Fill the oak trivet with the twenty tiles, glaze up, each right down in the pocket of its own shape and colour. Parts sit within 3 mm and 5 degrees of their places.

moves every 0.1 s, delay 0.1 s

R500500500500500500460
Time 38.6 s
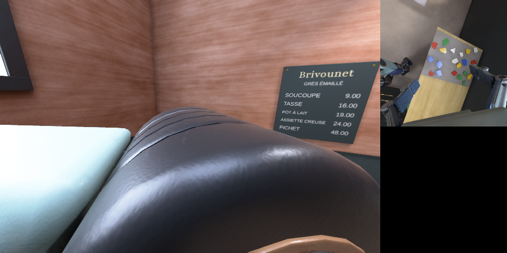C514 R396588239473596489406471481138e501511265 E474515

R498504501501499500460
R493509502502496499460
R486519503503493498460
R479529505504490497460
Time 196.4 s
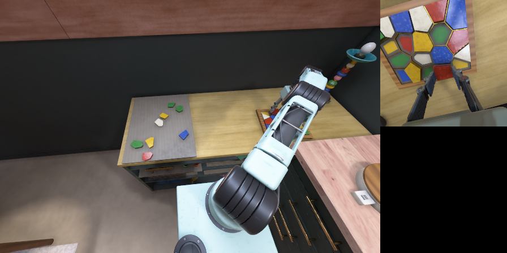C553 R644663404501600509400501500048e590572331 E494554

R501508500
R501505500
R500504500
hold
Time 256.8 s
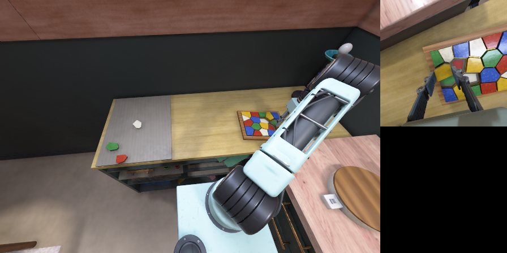C553 R642662375501600499400501502048e590546320 E494554

R500505500
R500509500500501501500
R500510500
R500507500500500500500
R500505499
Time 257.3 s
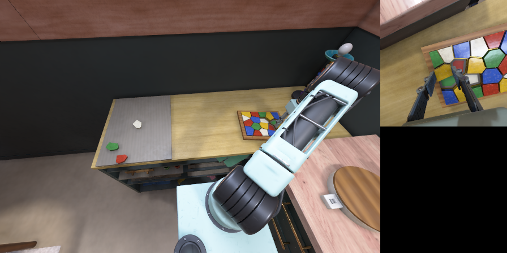C553 R642665375500600499400500503048e591548321 E494554

R500504500
hold
hold
hold
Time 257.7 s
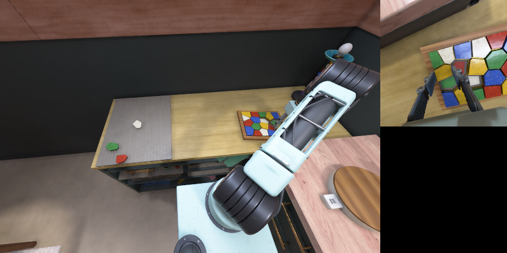C553 R642667375500600499400500503048e591549321 E494554

R500500500500500500510
R500500500500500500507
hold
hold
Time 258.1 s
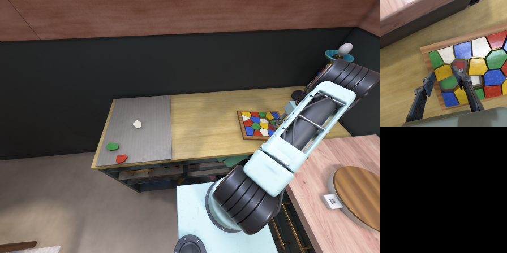C553 R642667375500600499400500503055e591549321 E494554

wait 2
R500493500
R499487499
R492483498
R482484498500501500500
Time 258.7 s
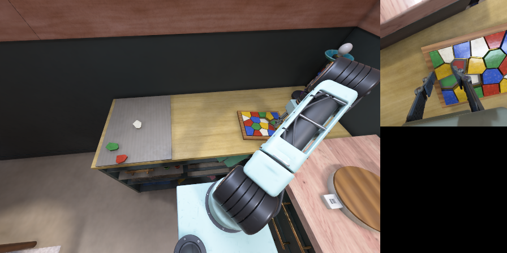C553 R642664375500600499400500503055e590547320 E494554

R468486497
R456491495500501500500
R446494493500502500500
R440497492499502501500
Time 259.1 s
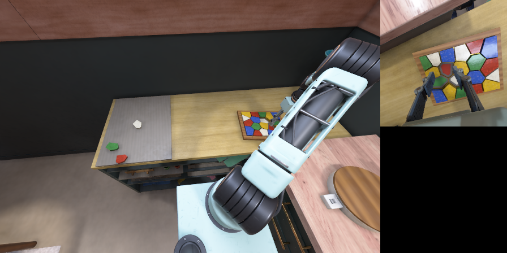C553 R629658373501600500400501504055e583536319 E494554

R436499491499502501500
R436500492500502500500
R436500492500502500500
R436500491499502501500
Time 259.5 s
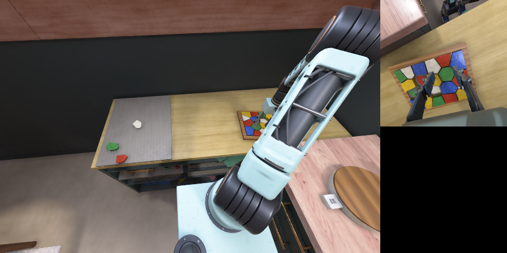C553 R602657370501600500400501508055e569524318 E494554

R437500491499502501500
R436500492499502501500
R435500492500502501500
R437500491500502501500
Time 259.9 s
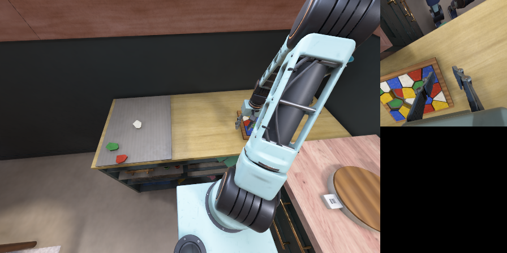C553 R574657366501600500401501511055e554516318 E494554

R437500491500502501500
R436500492499502501500
R437500492499502501500
R436500492500502501500
